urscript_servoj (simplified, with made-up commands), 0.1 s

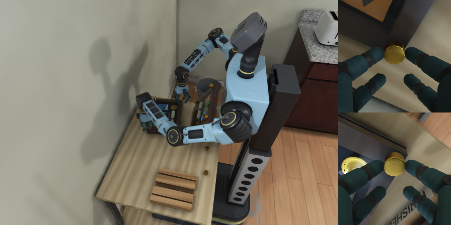R joints 80 68 -111 119 74 -65 -159, 364 -260 63, -3 5 -100, -83 -55 0, 22, tips 19 -19 131, 19 19 131, -19 19 131, -19 -19 131. L joints 49 -3 -51 58 -148 94 167, 532 7 64, 4 2 -100, -55 84 0, 22, tips 19 19 131, 19 -20 132, -19 -19 131, -19 20 131. Torso joints 741. Base. Camera 180 797 1089, 17 -66 -73, -97 -23 -2
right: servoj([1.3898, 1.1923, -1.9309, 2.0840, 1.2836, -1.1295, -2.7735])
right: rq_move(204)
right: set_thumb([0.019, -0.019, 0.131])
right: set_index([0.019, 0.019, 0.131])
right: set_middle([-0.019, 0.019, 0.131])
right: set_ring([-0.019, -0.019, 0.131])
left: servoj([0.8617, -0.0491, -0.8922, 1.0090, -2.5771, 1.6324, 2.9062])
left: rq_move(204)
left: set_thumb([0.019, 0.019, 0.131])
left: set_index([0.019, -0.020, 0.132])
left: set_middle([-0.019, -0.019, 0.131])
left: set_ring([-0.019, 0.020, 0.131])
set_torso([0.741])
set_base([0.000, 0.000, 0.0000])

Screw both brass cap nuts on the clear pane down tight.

right: servoj([1.3911, 1.1927, -1.9304, 2.0826, 1.2889, -1.1324, -2.7978])
right: rq_move(241)
right: set_thumb([0.019, -0.013, 0.129])
right: set_index([0.019, 0.009, 0.128])
right: set_middle([-0.019, 0.010, 0.128])
right: set_ring([-0.019, -0.011, 0.128])
left: servoj([0.8615, -0.0520, -0.8907, 1.0053, -2.5809, 1.6332, 2.9245])
left: rq_move(240)
left: set_thumb([0.019, 0.014, 0.129])
left: set_index([0.019, -0.010, 0.129])
left: set_middle([-0.019, -0.012, 0.129])
left: set_ring([-0.019, 0.013, 0.129])
